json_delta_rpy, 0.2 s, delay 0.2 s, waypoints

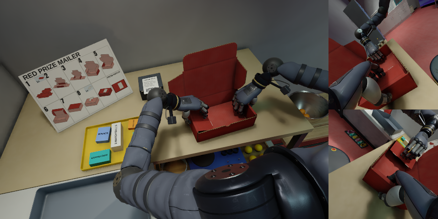R 500 -104 16, 1 -6 -100, -7 100 -6, 3, tips 16 40 123, 21 59 123, 4 59 124, -12 57 121, -27 65 109. L 503 119 64, 0 -21 -98, 1 98 -21, 52, tips 15 -12 124, 21 -78 125, 4 -80 125, -13 -76 122, -27 -78 109. Base. Camera 7 307 739, 66 -8 -75, -26 -96 -13

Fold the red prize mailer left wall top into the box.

{"right": {"position": {"x": -0.7, "y": -1.0, "z": -12.9}, "rotation": {"roll": -0.5, "pitch": 0.3, "yaw": 0.1}, "grip": 0.00, "thumb": {"thumb_x": 3.0, "thumb_y": 29.9, "thumb_z": -15.0}, "index": {"index_x": -0.6, "index_y": -12.1, "index_z": -4.1}, "middle": {"middle_x": 0.3, "middle_y": -4.2, "middle_z": -2.0}, "ring": {"ring_x": -0.4, "ring_y": -2.1, "ring_z": -0.8}, "little": {"little_x": -0.3, "little_y": 0.9, "little_z": 0.6}}, "left": {"position": {"x": -3.8, "y": 6.8, "z": -23.6}, "rotation": {"roll": 2.1, "pitch": 0.1, "yaw": 0.0}, "grip": 0.52, "thumb": {"thumb_x": 0.0, "thumb_y": -3.4, "thumb_z": 0.1}, "index": {"index_x": 0.0, "index_y": -1.0, "index_z": 0.0}, "middle": {"middle_x": 0.0, "middle_y": -0.3, "middle_z": 0.0}, "ring": {"ring_x": 0.0, "ring_y": 0.2, "ring_z": 0.0}, "little": {"little_x": 0.0, "little_y": 0.2, "little_z": 0.0}}}
